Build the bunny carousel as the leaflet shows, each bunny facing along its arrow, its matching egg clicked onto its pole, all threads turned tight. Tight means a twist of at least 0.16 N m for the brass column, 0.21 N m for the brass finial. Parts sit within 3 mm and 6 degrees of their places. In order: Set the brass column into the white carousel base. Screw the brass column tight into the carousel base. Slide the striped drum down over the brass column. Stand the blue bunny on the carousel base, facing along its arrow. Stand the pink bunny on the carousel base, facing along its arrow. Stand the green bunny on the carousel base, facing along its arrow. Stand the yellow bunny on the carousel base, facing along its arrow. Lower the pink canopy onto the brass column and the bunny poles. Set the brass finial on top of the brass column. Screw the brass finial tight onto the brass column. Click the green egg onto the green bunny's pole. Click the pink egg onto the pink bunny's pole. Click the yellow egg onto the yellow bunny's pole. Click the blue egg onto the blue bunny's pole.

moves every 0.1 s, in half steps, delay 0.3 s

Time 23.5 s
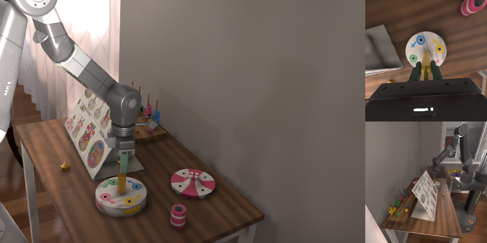C527 R469665483500600500525500403025e419535453

R499500499500612500500
R499500499500612500500
R499500499500612500500
R500500497500610500500
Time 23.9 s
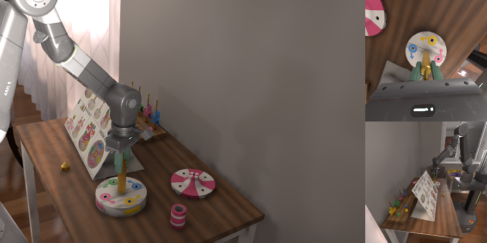C527 R469665483500600500446500416025e419535453

R500500497500610500500
R500500497500612500500
R500500497500612500500
R500500497500612500500
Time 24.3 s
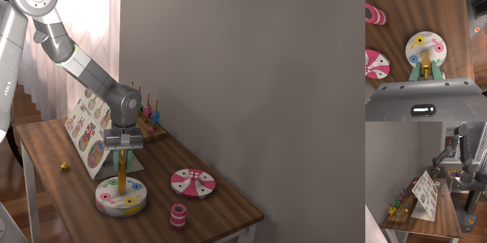C527 R469665483500600500401500483025e419535453

R500500497500612500500
R500500497500612500500
R500500497500612500500
R500500497500612500500
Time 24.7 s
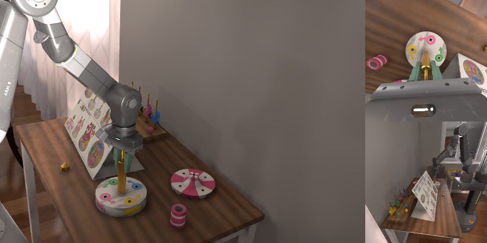C527 R469665483500600500421500561025e419535453

R500500497500612500500
R500500497500610500500
R500500497500610500500
R499500496500612500500
